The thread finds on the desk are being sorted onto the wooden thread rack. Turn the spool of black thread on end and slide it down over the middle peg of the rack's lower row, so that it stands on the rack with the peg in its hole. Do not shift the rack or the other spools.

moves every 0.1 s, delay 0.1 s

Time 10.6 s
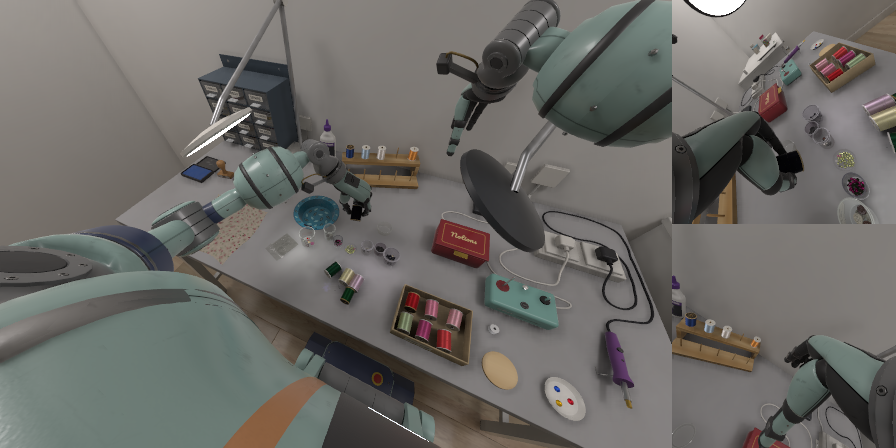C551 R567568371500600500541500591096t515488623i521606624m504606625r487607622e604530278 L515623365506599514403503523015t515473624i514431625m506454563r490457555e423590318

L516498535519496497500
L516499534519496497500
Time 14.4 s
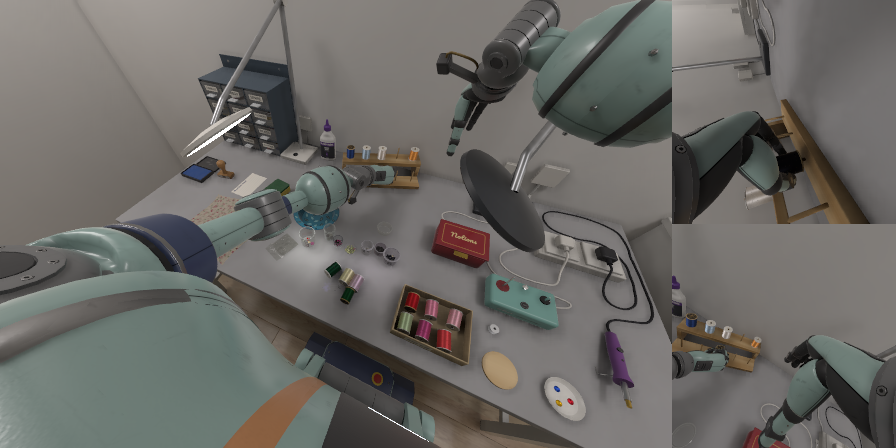C551 R567568371500600500541500591096t515488623i521606624m504606625r487607622e604530278 L541638424508549587400501508015t514473624i515432625m506454562r490457555e461586325

L496497490
L496495490500500500500
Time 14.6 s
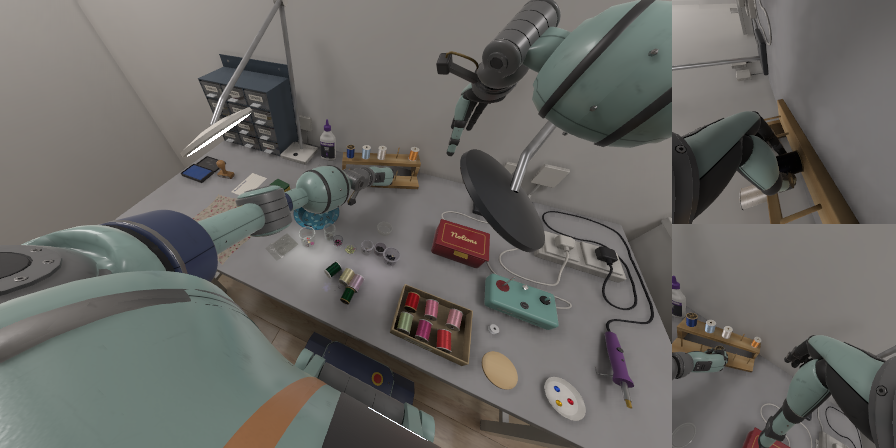C551 R567568371500600500541500591096t515488623i521606624m504606625r487607622e604530278 L541640424508549587400502508015t514473624i515432625m506454562r490457555e462584326

hold
L498494488
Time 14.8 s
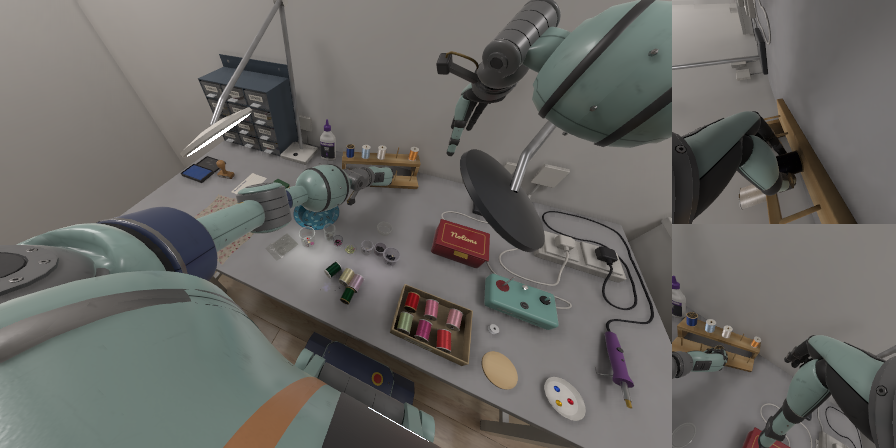C551 R567568371500600500541500591096t515488623i521606624m504606625r487607622e604530278 L541640424508549587400502508015t514473624i514431625m506454562r490457555e462582327

hold
hold
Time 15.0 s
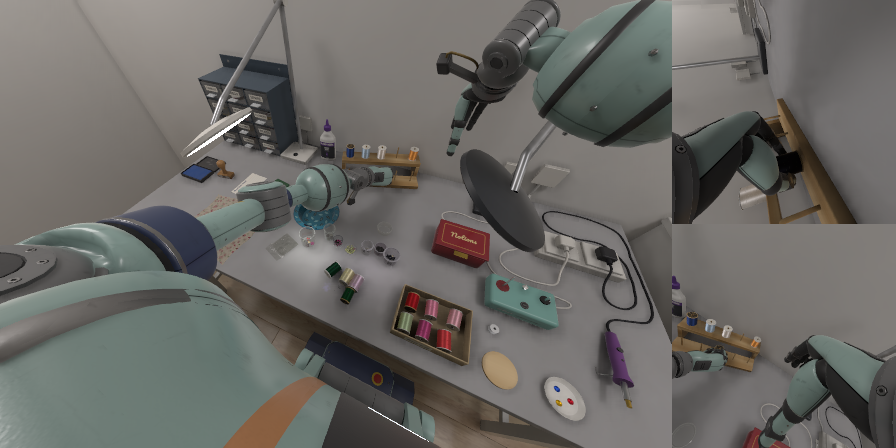C551 R567568371500600500541500591096t515488623i521606624m504606625r487607622e604530278 L541640424508549587400501508015t514473624i514432625m506454562r490457555e462582327

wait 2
Lt501490498i502511498
Lt500501500i500501500
Li500499500
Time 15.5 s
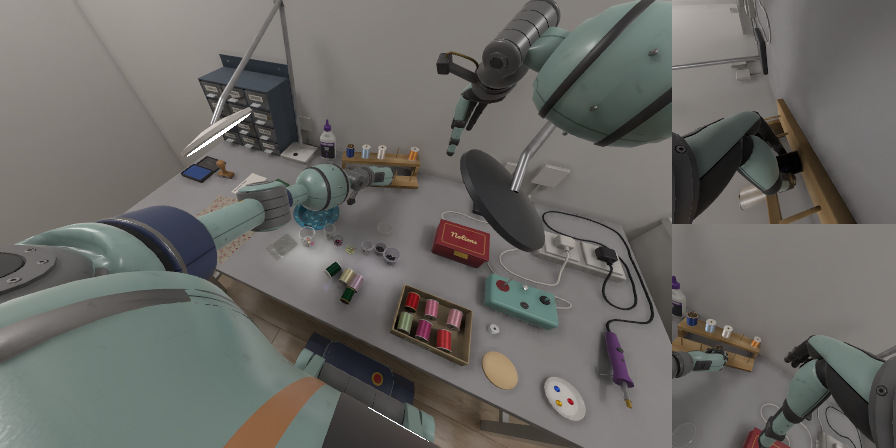C551 R567568371500600500541500591096t515488623i521606624m504606625r487607622e604530278 L541640424508549587400502508017t514475624i514430626m506454562r490457555e462582327

hold
Lt501500500i500499500
Lt500501500i500499500
Lt500505500i500496500m500500501r500500501
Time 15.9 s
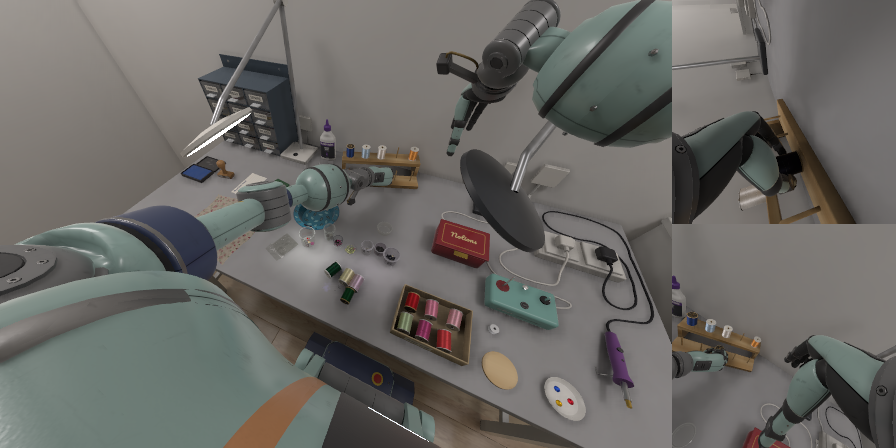C551 R567568371500600500541500591096t515488623i521606624m504606625r487607622e604530278 L541640424508549587400502508018t514475624i514429626m506454562r490457555e462582327

Lt501509500i501492500m500501505r500502505
Lt501507500i501494500m500502507r500503506
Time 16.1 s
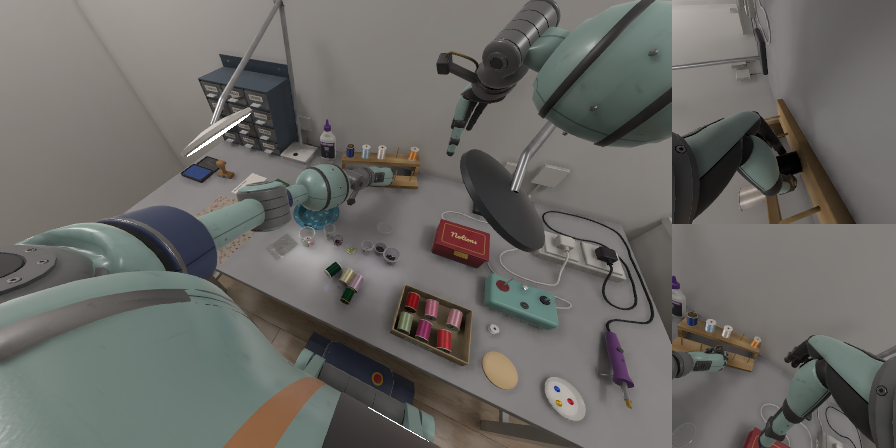C551 R567568371500600500541500591096t515488623i521606624m504606625r487607622e604530278 L541640424508549587400502508020t514476624i514428626m506454563r490457556e462582327

Li500497500m500502507r500503507
Lm500501507r500501506
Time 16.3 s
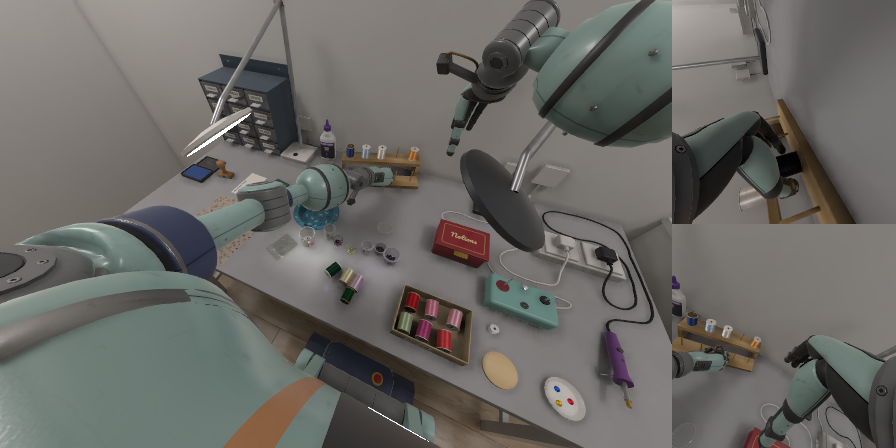C551 R567568371500600500541500591096t515488623i521606624m504606625r487607622e604530278 L541640424508549587400502508028t514482624i515423626m506456567r490459560e462582327

Li500501500
L503494484500501499500e504504497
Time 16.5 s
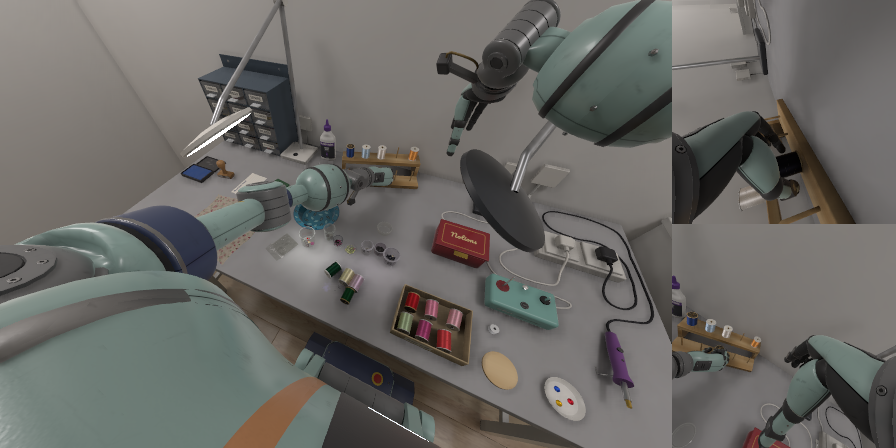C551 R567568371500600500541500591096t515488623i521606624m504606625r487607622e604530278 L541640424508549587400502508029t515483624i515422626m506457571r490460563e462582327

L508494479e506514490
L506493479500500500500m500500501r500500501e508519485
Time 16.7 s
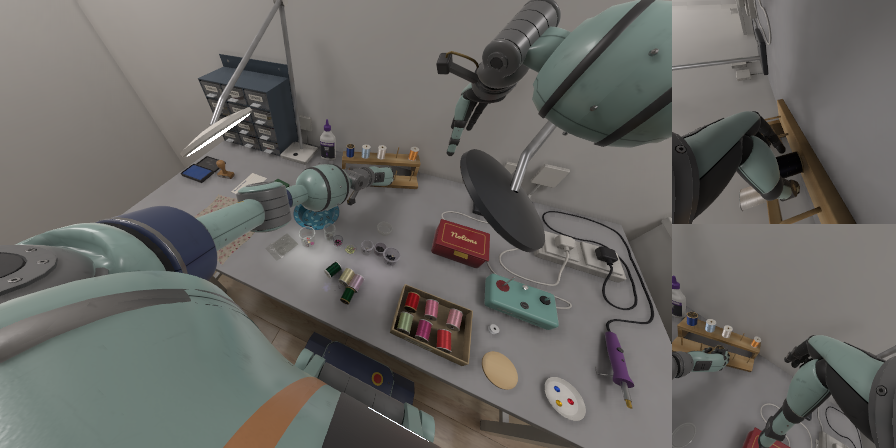C551 R567568371500600500541500591096t515488623i521606624m504606625r487607622e604530278 L542640424509549587400502509029t515483624i515423626m506457573r490460565e462583326

L495491487501498501500e508517485
L491493491501498501500e507510490
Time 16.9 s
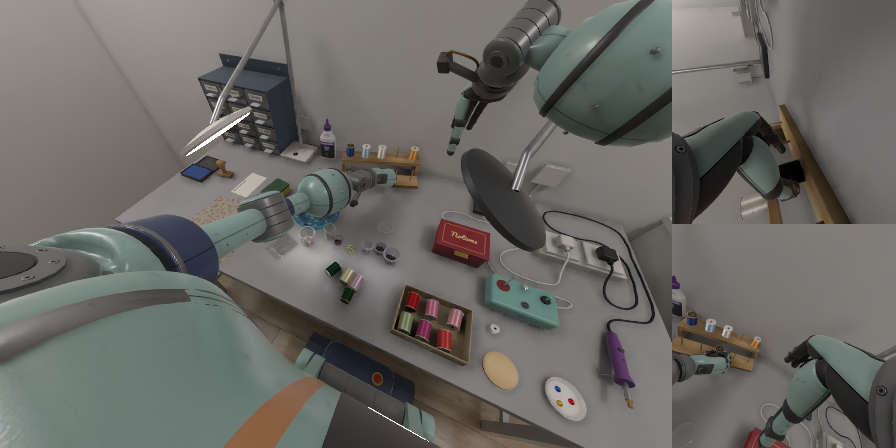C551 R567568371500600500541500591096t515488623i521606624m504606625r487607622e604530278 L543639421509549587400502509029t515484624i515423626m506457574r490460566e463588323

L494494490e506503497
L499494489500499500500e505498500
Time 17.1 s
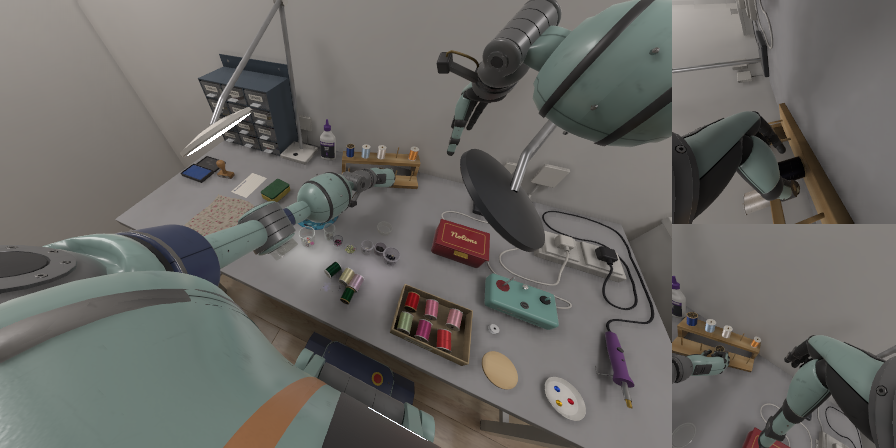C551 R567568371500600500541500591096t515488623i521606624m504606625r487607622e604530278 L541639421507548587400501507029t515484624i515423626m506457574r490460566e462592319

L499494488
L501490481
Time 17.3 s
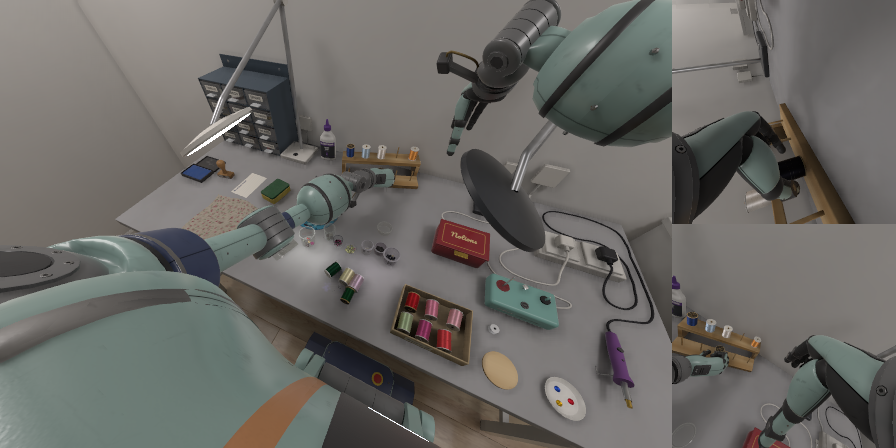C551 R567568371500600500541500591096t515488623i521606624m504606625r487607622e604530278 L541638421506548587400501506029t515484624i515423626m506457574r490460566e462594318

L501484473
L500476469500500500500
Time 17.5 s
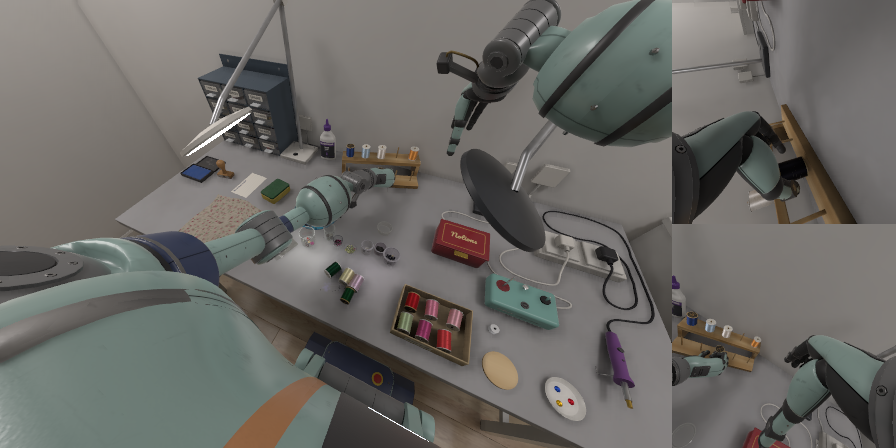C551 R567568371500600500541500591096t515488623i521606624m504606625r487607622e603530278 L540637418506548587400501506029t515484624i515423626m506457574r490460566e460597316

L498468470
L498467474
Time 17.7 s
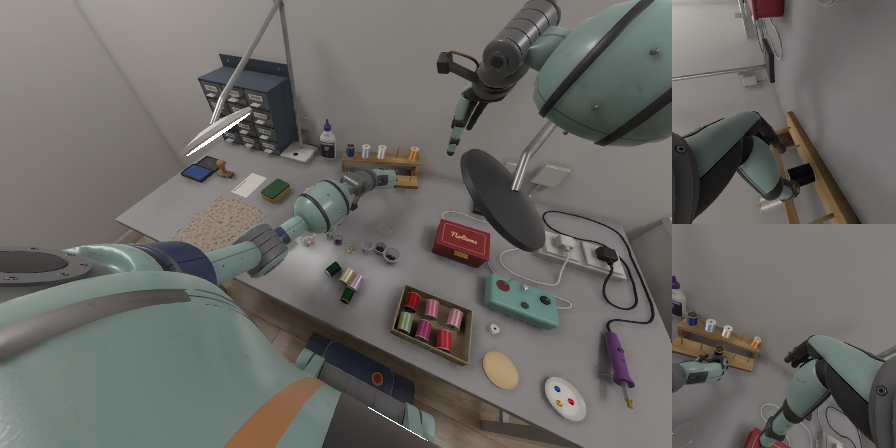C551 R567568371500600500541500591096t515488623i521606624m504606625r487607622e604530278 L540632412505548587400501506029t515484624i515423626m506457574r490460566e458602311

L498470479e497501499
L499477484e500498503
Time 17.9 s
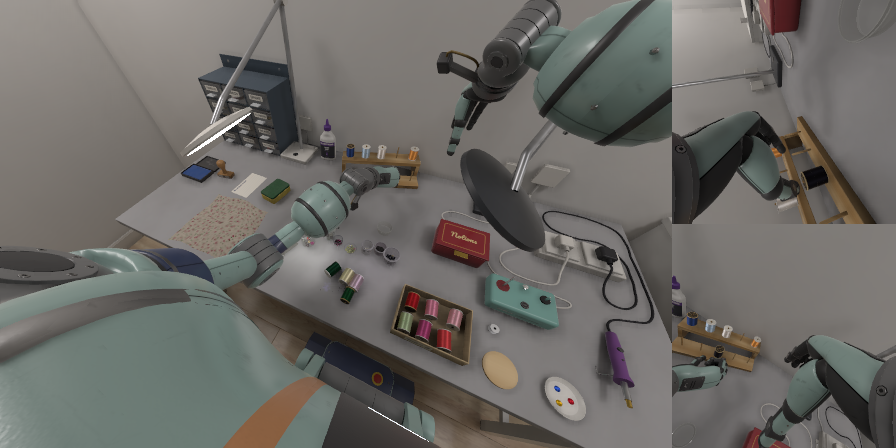C551 R567568371500600500541500591096t515488623i521606624m504606625r487607622e604530278 L540625407505548587400501506029t515484624i515423626m506457574r490460566e455605308

L499483489e503497504
L499491493e505496505
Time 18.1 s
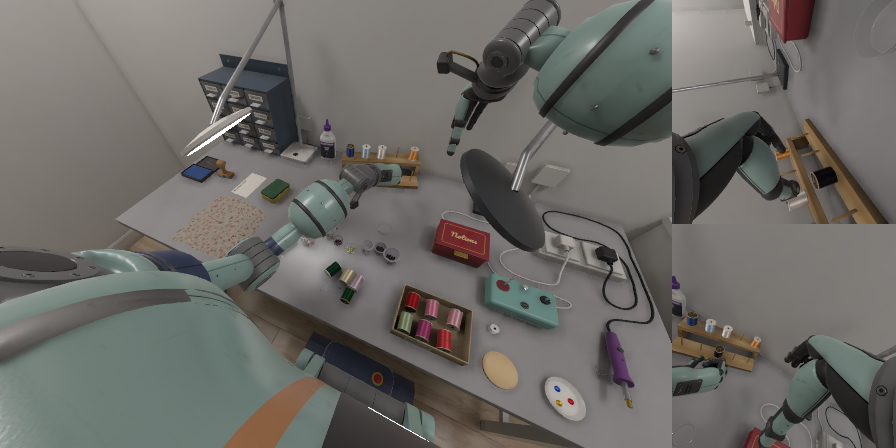C551 R567568371500600500541500591096t515488623i521606624m504606625r487607622e604530278 L539620403505548587400501506029t515484624i515423626m506457574r490460566e454606307

L499496497e506495505
Le507495506
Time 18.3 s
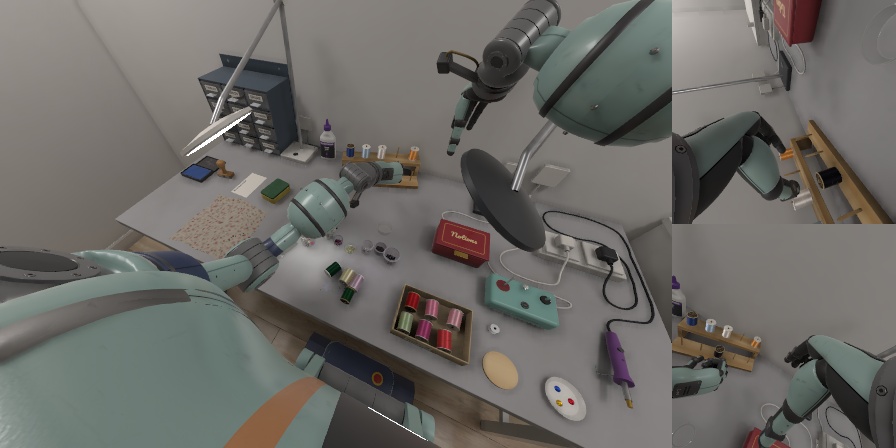C551 R567568371500600500541500591096t515488623i521606624m504606625r487607622e604530278 L539617402505548587400501506029t515484624i515423626m506457574r490460566e453606306

hold
hold
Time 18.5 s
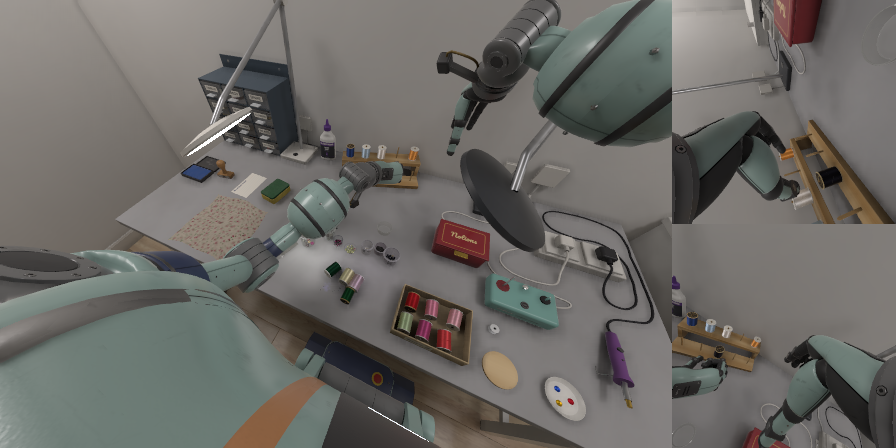C551 R567568371500600500541500591096t515488623i521606624m504606625r487607622e604530278 L539618402505548587400501506029t515484624i515423626m506457574r490460566e453606306

hold
hold
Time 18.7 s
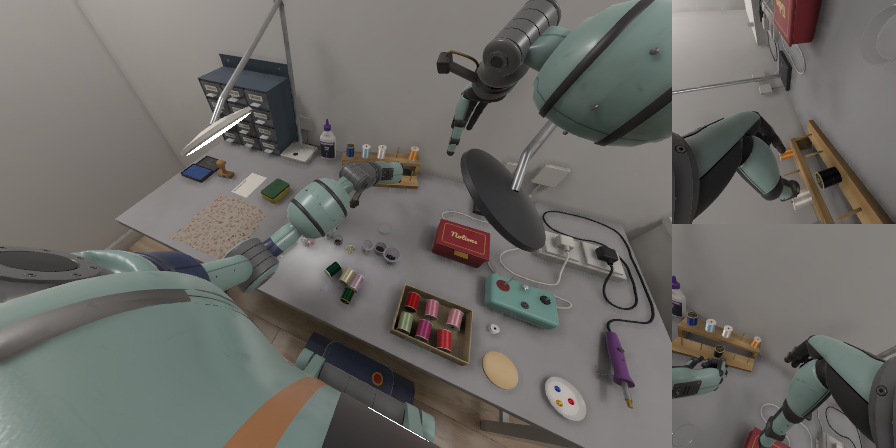C551 R567568371500600500541500591096t515488623i521606624m504606625r487607622e604530278 L539618402505548587400501506029t515484624i515423626m506457574r490460566e453606306

hold
hold
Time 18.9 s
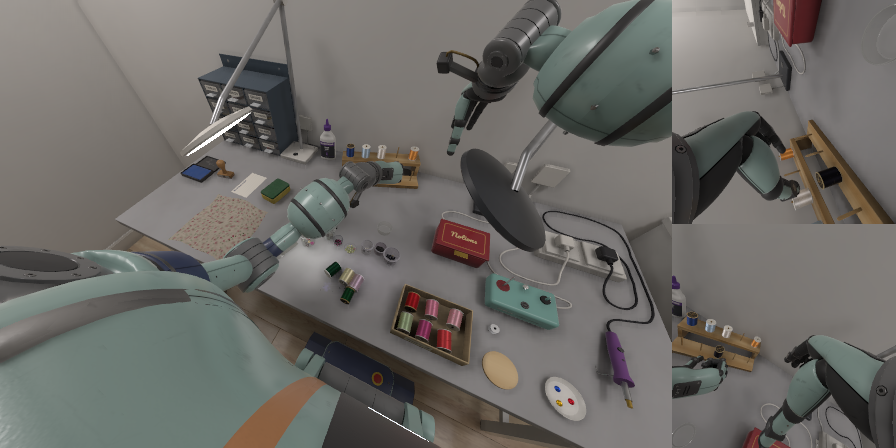C551 R567568371500600500541500591096t515488623i521606624m504606625r487607622e604530278 L539617402505548587400501506029t515484624i515423626m506457574r490460566e453606306

hold
hold
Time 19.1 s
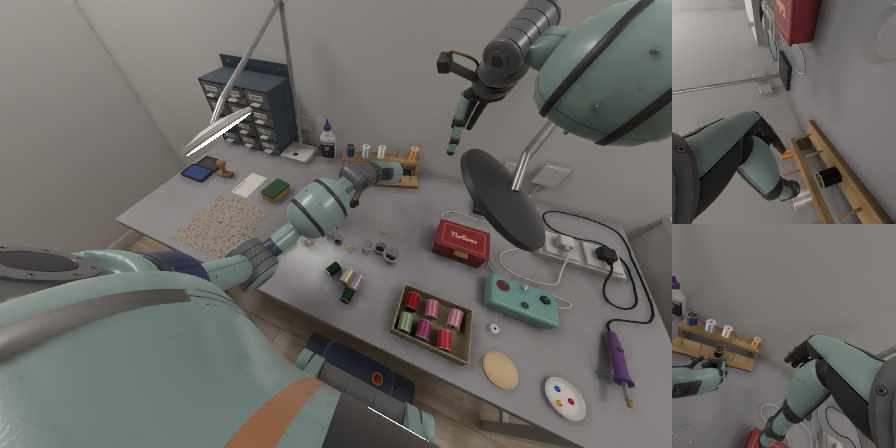C551 R567568371500600500541500591096t515488623i521606624m504606625r487607622e604530278 L539617402505548587400501506029t515484624i515423626m506457574r490460566e453606306

done
